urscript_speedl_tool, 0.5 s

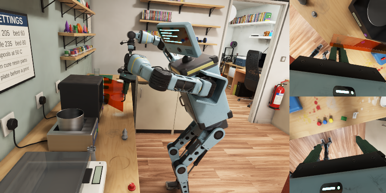R -121 214 1672, 0 100 0, -9 0 100, 110. L -104 352 1087, -15 98 -12, -68 -1 73, 8. Camera 543, 2 33 95, 100 -7 0

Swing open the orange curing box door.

speedl(in_tool([0.000, 0.000, 0.000, 0.00, 0.00, 0.00]), a=5) # right
rq_move(0) # right
speedl(in_tool([-0.127, 0.050, -0.023, 0.09, -0.13, -0.65]), a=5) # left
rq_move(254) # left
